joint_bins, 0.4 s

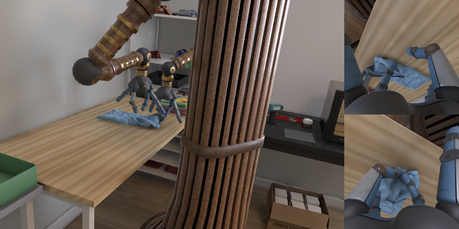R joints 30 66 -129 109 51 -65 -9, 439 -44 851, 0 0 -100, -26 97 0, 0, tips 0 -10 175, 129 0 171, 0 10 173, -115 0 177. L joints 82 42 -130 131 31 -99 -1, 366 164 935, 0 0 -100, -45 89 1, 42, tips 0 31 179, 146 0 157, 0 -30 179, -146 0 157. Torso joints 558. Base. Camera -981 888 1427, 78 -54 -32, -54 -83 9

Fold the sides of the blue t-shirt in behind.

133 134 130 129 135 129 122 0 128 128 128 128 128 128 128 128 128 128 128 128 126 121 122 125 120 128 140 55 128 128 128 128 128 128 128 128 128 128 128 128 128 128 128 128
